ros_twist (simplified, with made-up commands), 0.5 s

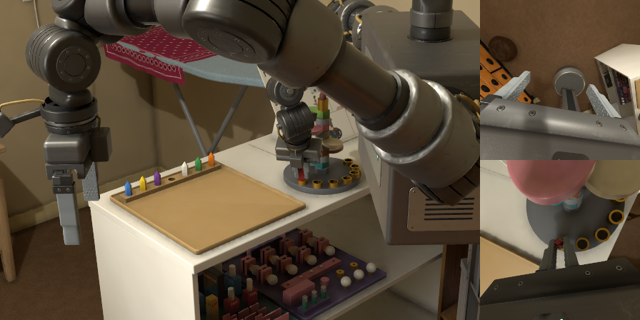R 211 -669 829, -10 -46 -88, -97 24 -1, 14. L 547 286 1221, 0 0 -100, 0 -100 0, 110. Camera 310 1188 1688, 3 -91 -40, -100 -2 -3

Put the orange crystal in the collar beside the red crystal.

right_twist: {linear: {x: 0.002, y: 0.010, z: 0.018}, angular: {x: -0.01, y: 0.01, z: 0.00}}
right_gripper: {position: 0.027}
left_twist: {linear: {x: 0.000, y: 0.000, z: 0.000}, angular: {x: 0.00, y: 0.00, z: 0.00}}
left_gripper: {position: 0.110}
